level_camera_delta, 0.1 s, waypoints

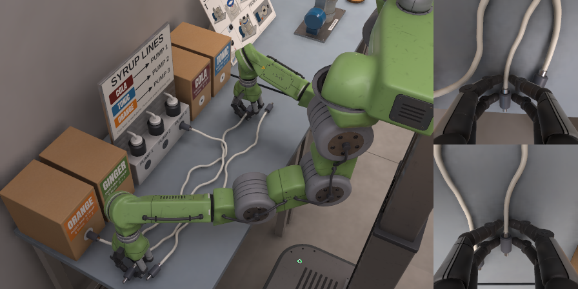R 107 1182 1244, 2 100 5, -89 0 46, 8, tips 18 -11 146, 18 13 146, -18 18 147, -18 -18 146. L -226 1182 638, -3 100 -4, 90 0 -44, 7, tips 19 11 147, 18 -12 147, -18 -19 146, -18 18 146. Base. Camera 1198, 0 74 68, 100 0 0

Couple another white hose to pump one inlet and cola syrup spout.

R500501500500500500492t500504500i500496500m500499500r500500499 L501503500500500501493t500493499i500507499m500500499r500499499 B500500500
